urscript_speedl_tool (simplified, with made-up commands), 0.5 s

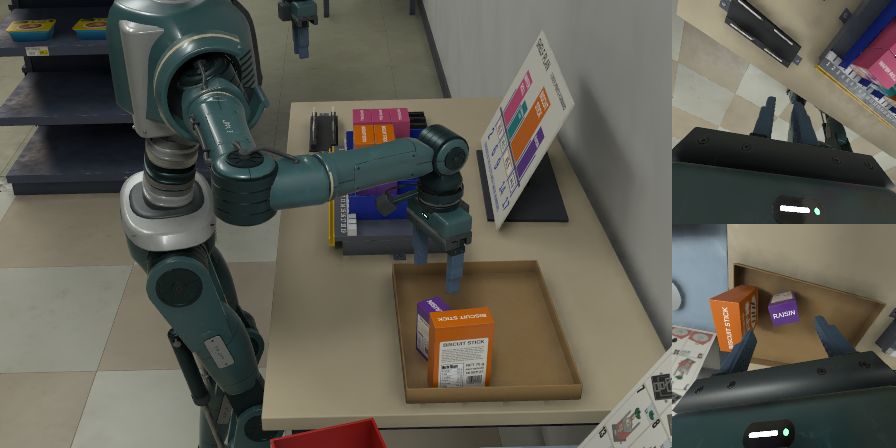R 137 778 1158, 0 100 0, -45 0 89, 82. L -96 695 1937, 0 100 0, 37 0 -93, 24. Base. Camera 1797, -1 51 86, 100 3 0

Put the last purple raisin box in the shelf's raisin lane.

right: speedl(in_tool([-0.001, -0.002, 0.044, -0.01, -0.02, 0.02]), a=5)
right: rq_move(98)
left: speedl(in_tool([0.000, 0.000, 0.000, 0.00, 0.00, 0.00]), a=5)
left: rq_move(199)
set_base([0.000, 0.000, 0.000])
